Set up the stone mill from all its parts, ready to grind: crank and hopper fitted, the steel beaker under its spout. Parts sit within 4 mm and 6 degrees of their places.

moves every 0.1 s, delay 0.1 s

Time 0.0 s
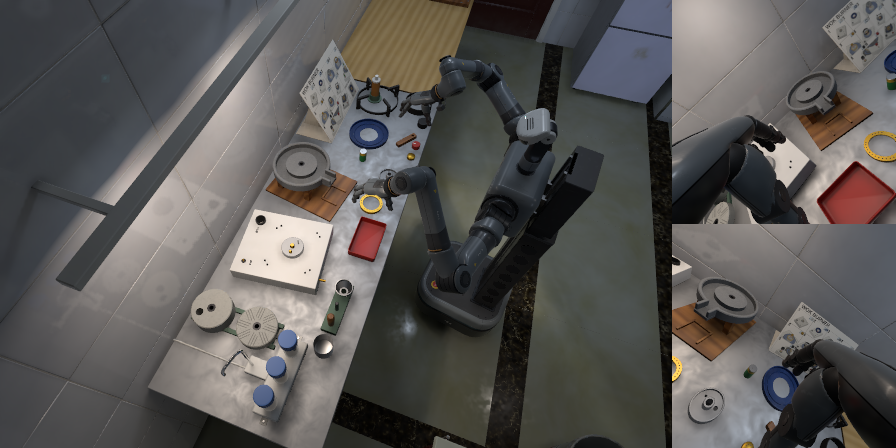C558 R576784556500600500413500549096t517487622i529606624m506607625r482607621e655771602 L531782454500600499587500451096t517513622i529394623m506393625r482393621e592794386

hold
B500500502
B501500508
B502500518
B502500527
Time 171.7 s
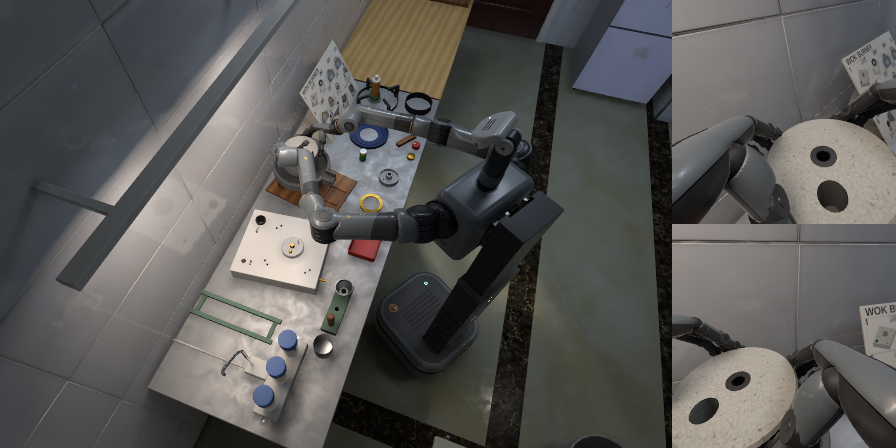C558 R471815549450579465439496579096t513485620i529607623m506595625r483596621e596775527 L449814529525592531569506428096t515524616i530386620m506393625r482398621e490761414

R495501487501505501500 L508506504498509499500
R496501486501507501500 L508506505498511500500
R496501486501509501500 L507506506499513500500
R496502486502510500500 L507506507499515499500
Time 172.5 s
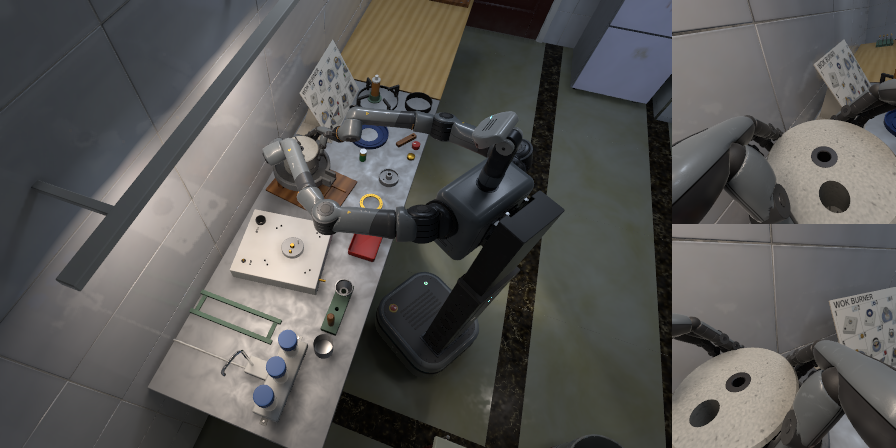C558 R473815546442580481465497594096t511485620i529607623m506595625r483596621e597771530 L447814533533592522545505411096t515524616i530387620m506393624r482398621e491765426

R492502486502512501500e485485488 L507507506499517500500
R491502487502511501500e485487486 L507506506498517500500
R491502488503510501500e483490484 L507506505498515500500
R491502489503507501500e486491486 L508507504499513500500
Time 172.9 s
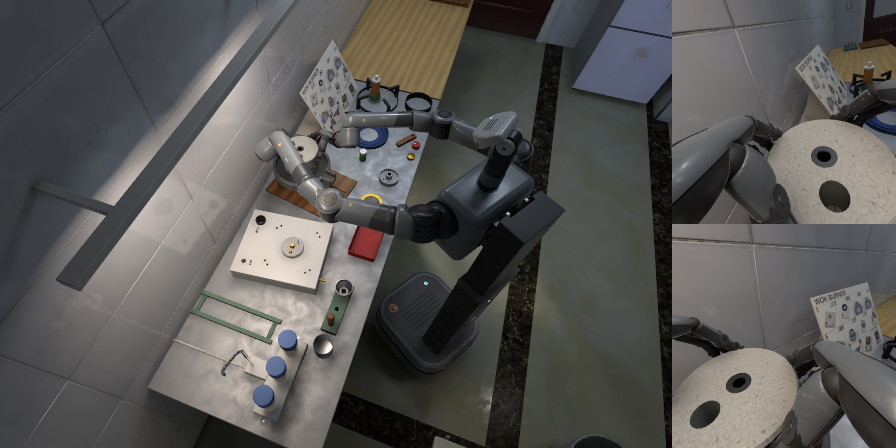C558 R474815544440579491483498598096t509485620i529607623m506595625r483596621e594766528 L447813535536592516529505405096t515524616i530387620m506393624r482398621e494766439

R490502491503505500500e486493485 L508507503499511500500
Re489496487
hold
hold
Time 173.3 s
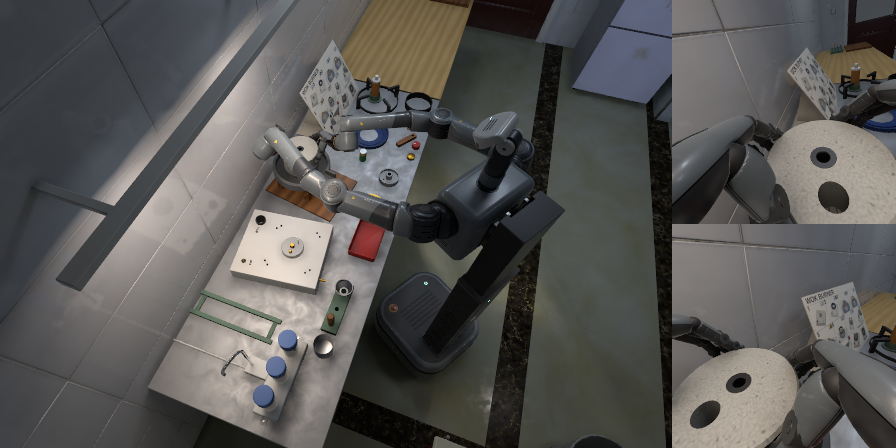C558 R474815543440580495488498599096t509485620i529607623m506595625r483596621e592763526 L447813536537592515524506403096t514524616i530387620m506393624r482398621e497765445

R492502496502500501500t504506502i500494502 L505506500499504500500t501500501i500505502
R495501497501500500500t500499500i500501500 L502505500499502500500t501500500i500499500
R497501499t500499499m500501500r500501500 L501503500499500500500t501501500m500499500r500499500
R499500500501499500500t500499499i500502499m500502500r500502500 L499501499499499500500t501501499i500498498m500498499r500498500
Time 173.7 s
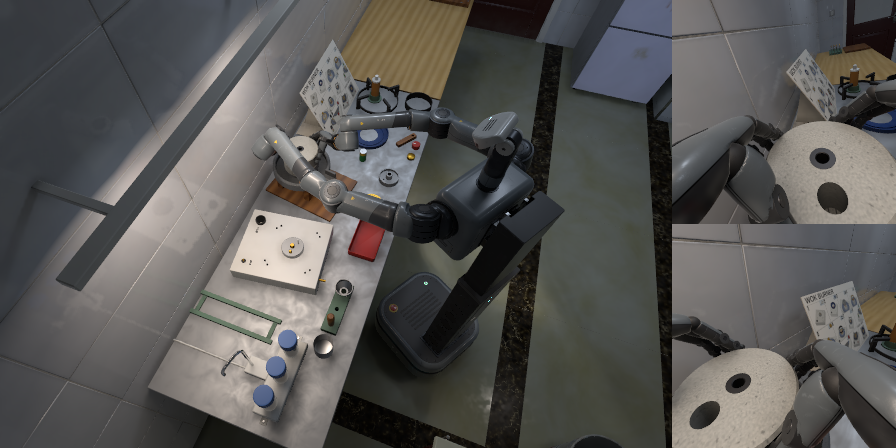C558 R474815543440580494488498599096t509483619i529608623m506595625r483596621e593763527 L447813536537592515524506403096t514525616i530386620m506393625r482398621e496765443

R501498499t501498499i500502499m500503500r500503500 L498499499t501503499i500496498m500497499r500497500
R502497499t501498499i500503498m500504500r500504500 L498498499t500504498i501494496m500496498r500496500
R503495500501500500500t503492497i501509495m500513498r499511498 L498496500t501508493i501489491m500489493r499488495
R503494500t505488494i502516487m500519493r498518494 L498495500t502509492i501488489m500486490r498483490
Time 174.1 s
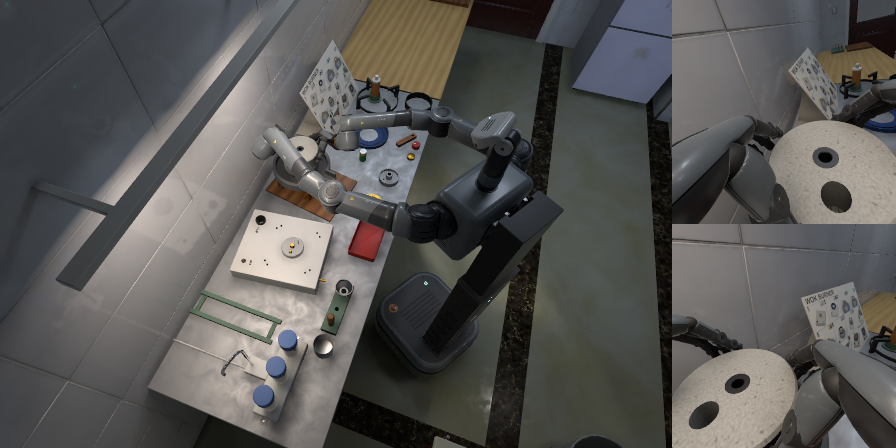C558 R475814543440579494488498599096t510480618i529609622m506601625r483602621e594763529 L446812536537592515525506403096t514530613i530381617m506388622r482392620e497764445

Rt506484489i503521483m500524488r497525487 Li501491492r498481487
Ri502513489m500516490 L500499500i500496496m500490493
Rt502490492i501505496m500512492 Lt501500500
Rt500490492 Lt501498501i500501500
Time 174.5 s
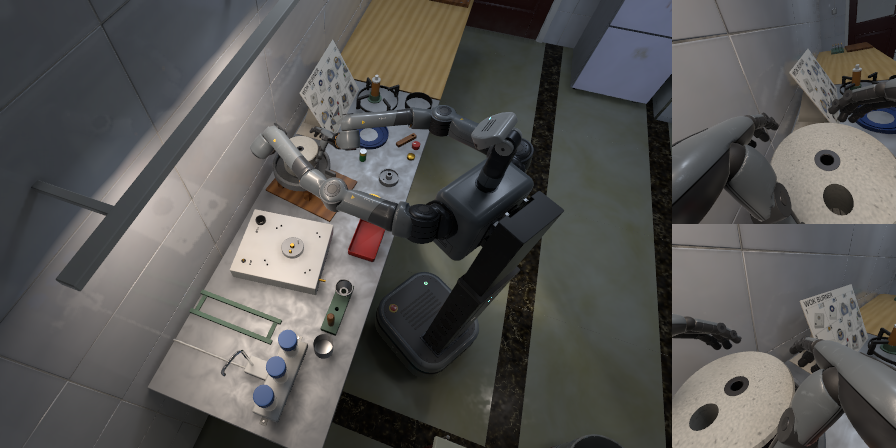C558 R475813543440580495488497599096t516471614i532628608m506624613r480626608e594762529 L445811536537592515525506403096t516536607i531373610m506374612r480374608e497764446

Rr500501499 L500500499
R500500499t501500499 L500500498
R500494499 L499494499
R500483500 L499483500
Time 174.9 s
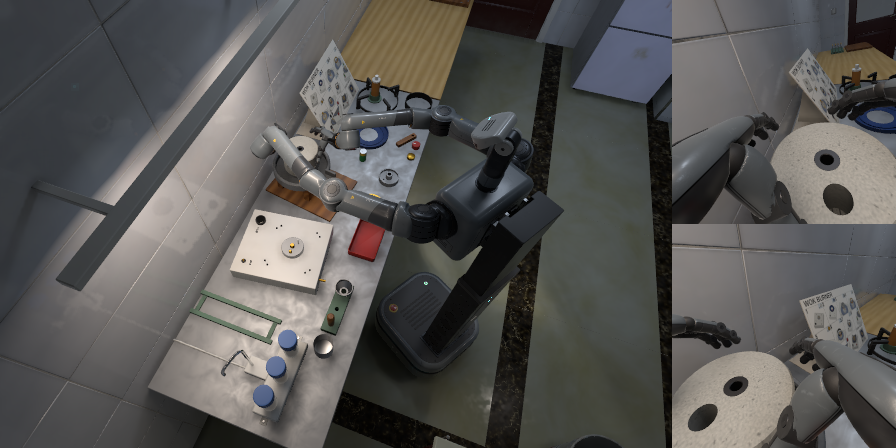C558 R475812543440580495488497599096t517467609i531626609m506627611r480627608e594762529 L445811536537592515525506403096t517534608i531374609m506373611r480373607e497763445

R502473500 L501473499
R506468500 L503468497
R514474504500499498500 L504472496
R525486513500498497500 L502482495501501500500
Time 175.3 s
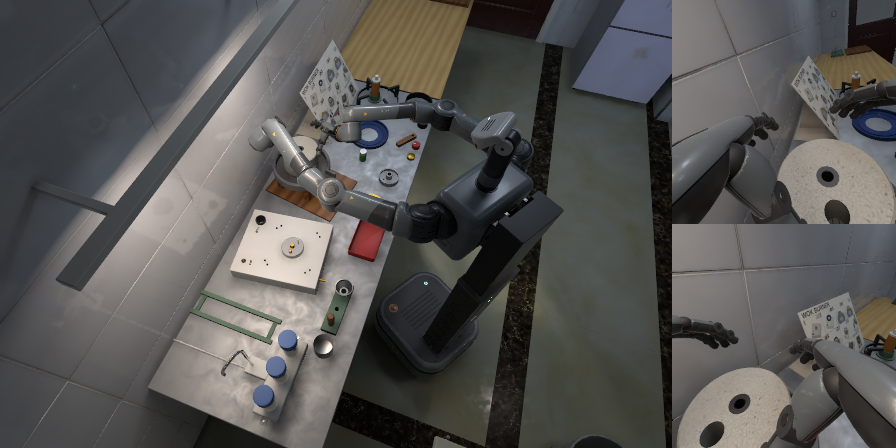C558 R478801544440580495487497599096t517467609i531626609m506627611r480627608e598756533 L446799535537592515525506403096t517534608i531374609m506373611r480373607e495759441

R536500523500498496500 L501492494501502500500
R545508530500497494500 L501497493501503501500
R550512532500496493500 L502498491502503501500e494498486
R552515531500496493500 L502498489502503500500
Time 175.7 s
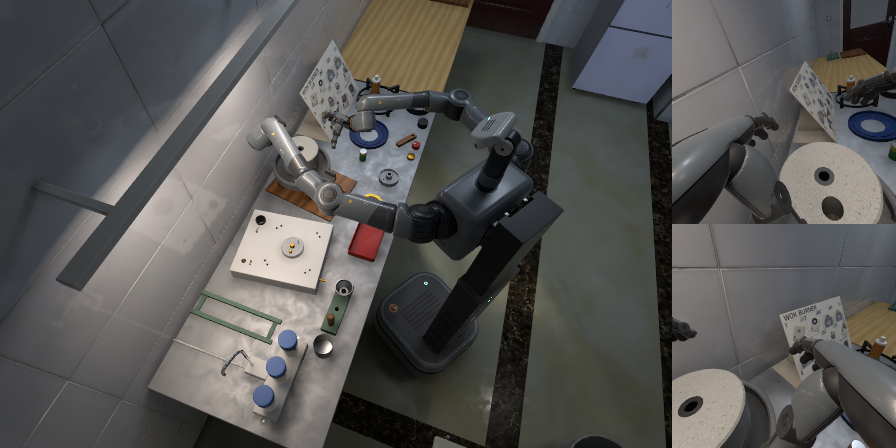C558 R497803556447585493483498599096t517467609i531626609m506627611r480627608e614755545 L446796532536592515521508402096t517534608i531374609m506373611r480373607e493759436

R552517530501496493500 L502498486502504500500
R551518530501496492500 L503498486502504500500
R550518530501496492500 L503498486502503500500
R550519530501496491500 L503498486502503500500
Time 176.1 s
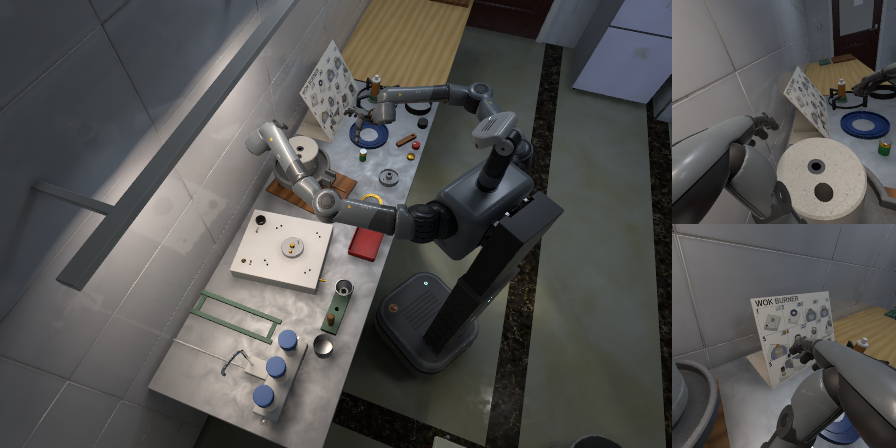C558 R520811569457590492477498597096t517467609i531626609m506627611r480627608e634755552 L448796526537592516515511402096t517534608i531374609m506373611r480373607e491759429

R549519529501496491500 L504497484502504500500
R547519527501496492500 L505496483502504500500
R543518524501496492500 L505496483502504500500
R536516520501496493500 L505496485501503500500
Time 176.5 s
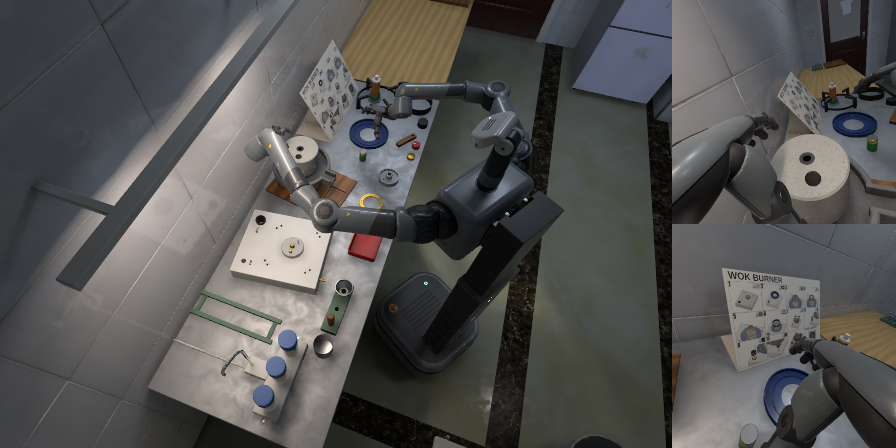C558 R541819581469595491471499596096t517467609i531626609m506627611r480627608e649755554 L450794519537591516510514401096t517534608i531374609m506373611r480373607e490760420

R528513516501497494500 L504496488501503500500
R520509511501498495500 L503496490501502500500
R512506506501499497500 L502497493501501500500
R505502503
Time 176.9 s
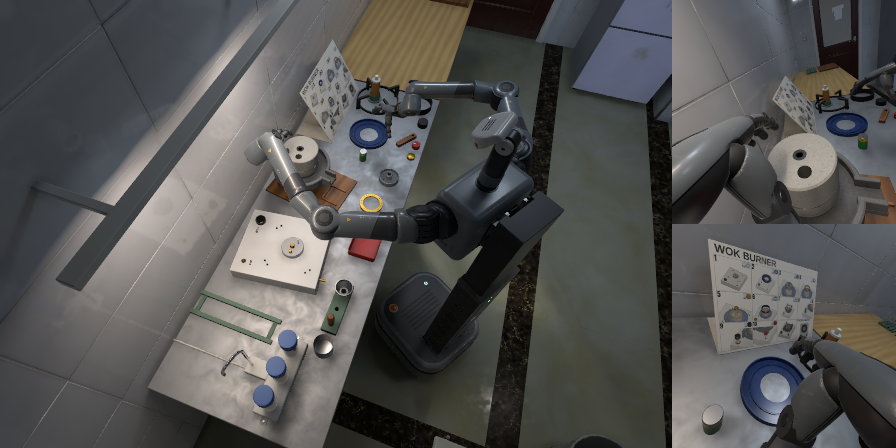C558 R550824586476597492468500595096t517467609i531626609m506627611r480627608e655755553 L451792514537591517507515401096t517534608i531374609m506373611r480373607e490759415

hold
hold
hold
Ri500499501 L501500500
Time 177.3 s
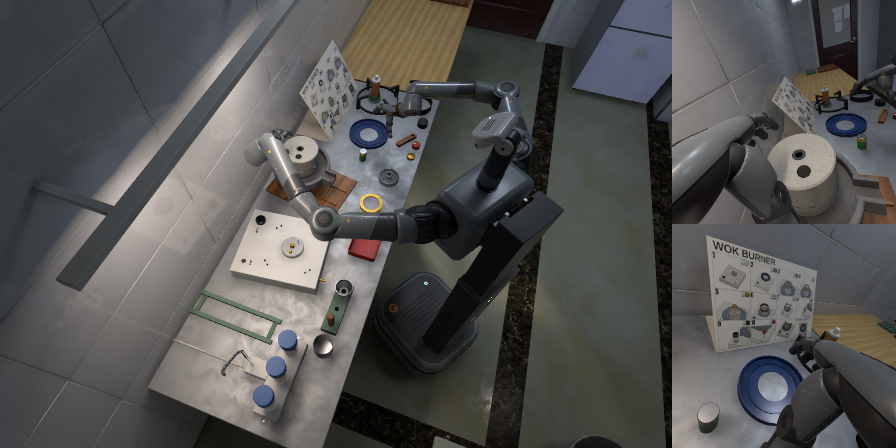C558 R550824586476597492468500595096t517467609i531626609m506627611r480627608e655755553 L451792514537591517507516401096t517534608i531374609m506373611r480373607e490760415

Rt500504504i499494505m500497502r501491504
Rt500510508i499488510m500491507r504460508
Rt500516511i498483512m500488510r507423485
Rt500515509m500484511r506427461
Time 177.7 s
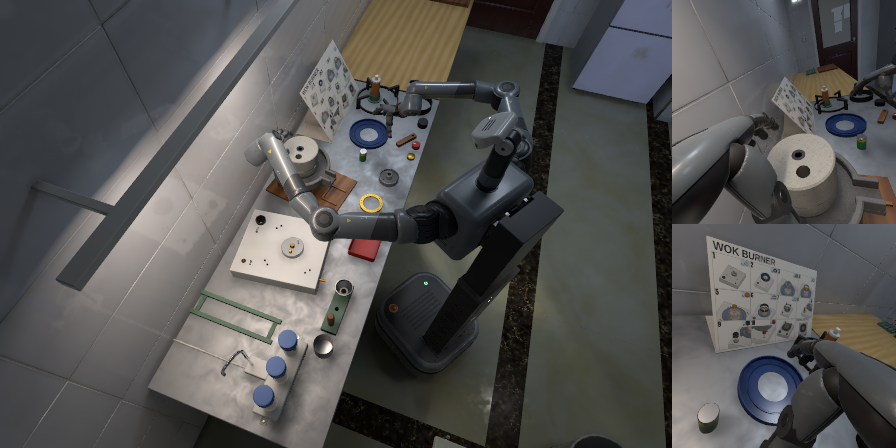C558 R550823586476597492468500595096t517475616i530617618m506620617r484585614e655755553 L452792514537591517507515401096t517534608i531374609m506373611r480373607e490760415

Ri499490505m500487507r503455454
Rt500506503
hold
Rr500499496
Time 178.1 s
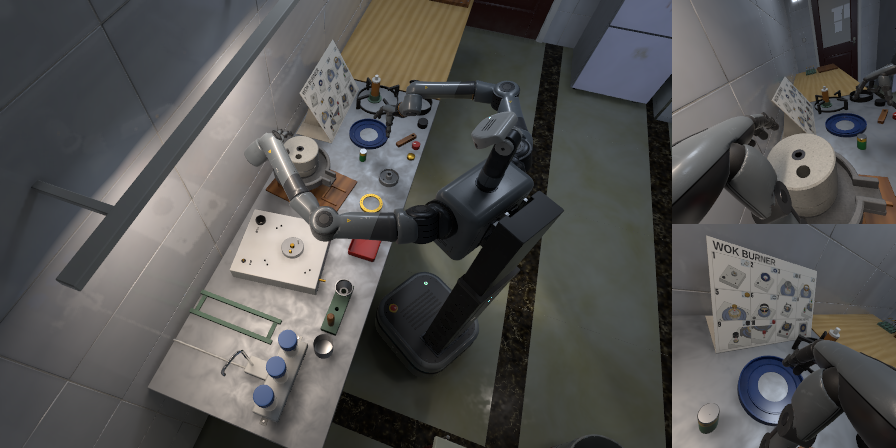C558 R550823586476597492468500595096t517486622i529607623m506607624r487540569e655755553 L452792514537591517507515401096t517534608i531374609m506373611r480373607e490760415

R505501502500499499500t500506502i499494502m500494501
R512502505500498498500t500511502i499489502m500488501
R522505510500496496500t500515501i499489501m500487500
R532509514500494494500t499512501i499489500m500489500
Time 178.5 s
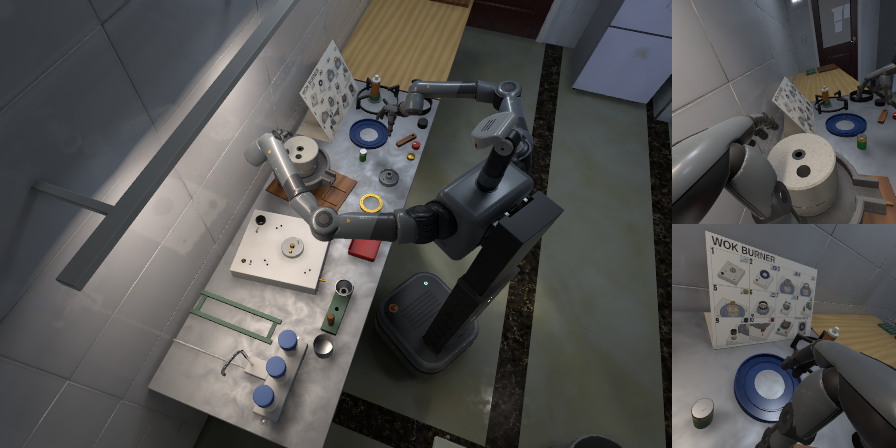C558 R555825589480598491464501593083t517497624i528596625m506597625r487540567e658754553 L452793514537591517507516401096t517534608i531374609m506373611r480373607e490760415

R539515519500492493500t499510499i499491499m500489499
R542521521501491492500t500511500i499489500m500488500
R541526521501490491500t500511500i499489500m500488500
R536529519501490491500t500512500i499488500m500488500
